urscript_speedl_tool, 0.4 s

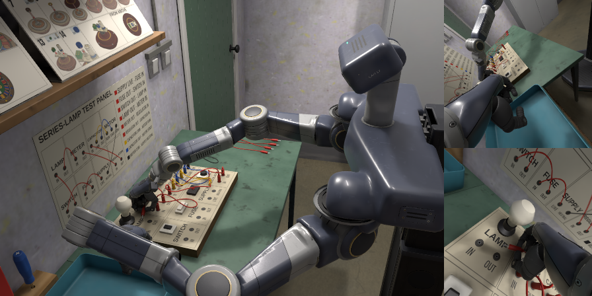R -307 829 1032, 0 100 -2, -98 0 18, 0, tips 17 35 105, 19 55 107, 7 43 68, -10 40 60, -21 40 55. L -243 712 686, 0 100 0, -39 0 -92, 15, tips 17 -26 106, 18 -67 108, 7 -44 74, -10 -40 66, -21 -39 60. Base. Camera 874, -2 50 87, 100 5 0

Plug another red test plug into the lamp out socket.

speedl(in_tool([0.011, -0.047, -0.144, -0.02, -0.25, -0.29]), a=5) # right
rq_move(254) # right
set_thumb([0.000, 0.003, -0.004]) # right
set_index([0.001, -0.003, -0.003]) # right
set_middle([0.000, 0.000, -0.010]) # right
set_ring([0.000, 0.002, -0.007]) # right
set_little([-0.002, 0.002, -0.007]) # right
speedl(in_tool([0.000, 0.000, 0.000, 0.00, 0.00, 0.00]), a=5) # left
rq_move(216) # left
set_thumb([0.000, 0.000, 0.000]) # left
set_index([0.000, 0.000, 0.000]) # left
set_middle([0.000, 0.000, 0.000]) # left
set_ring([0.000, 0.000, 0.000]) # left
set_little([0.000, 0.000, 0.000]) # left
set_base([0.000, 0.000, 0.000])
